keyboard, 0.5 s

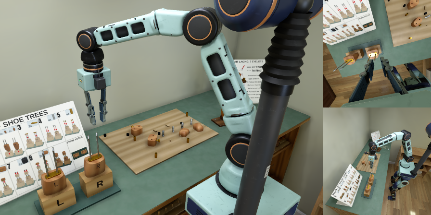R -215 482 822, -1 100 0, 79 1 62, 26. Base. Camera 811, 1 47 88, 100 -3 0

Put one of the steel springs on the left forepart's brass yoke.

> d74 f28 w108 q8
